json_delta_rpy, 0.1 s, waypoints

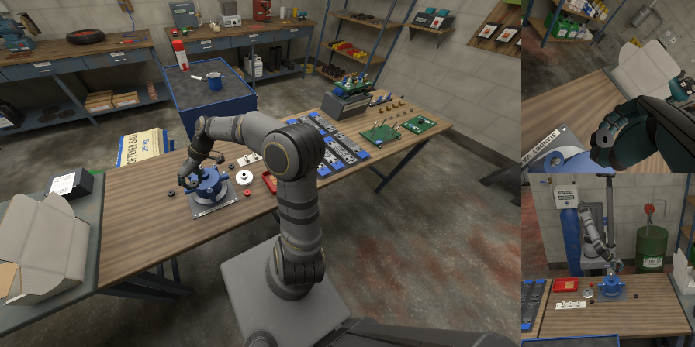R 437 175 154, 0 0 -100, -10 99 0, 23, tips 13 22 104, 20 56 105, 5 58 105. Base. Camera 8 125 659, 56 -28 -78, -45 -89 0

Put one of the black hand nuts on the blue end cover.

{"arm": {"position": {"x": -18.6, "y": -38.5, "z": -0.4}, "rotation": {"roll": -0.1, "pitch": 0.7, "yaw": 20.5}, "grip": 0.10, "thumb": {"thumb_x": 2.0, "thumb_y": 16.0, "thumb_z": -4.0}, "index": {"index_x": -0.9, "index_y": -7.5, "index_z": -1.8}, "middle": {"middle_x": 0.2, "middle_y": -8.6, "middle_z": -2.7}}, "base": {"forward": -0.4, "left": -0.8, "turn_left": 0.0}}
